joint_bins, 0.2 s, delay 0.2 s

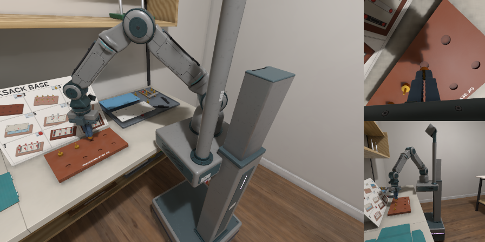R joints -58 44 0 95 1 41 93, 349 468 71, 0 0 -100, -58 -81 0, 3. Torso joints 552. Base. Camera -375 513 593, 64 -53 -56, -59 -80 8

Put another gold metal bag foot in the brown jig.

129 132 128 128 128 125 126 0 128 128 128 128
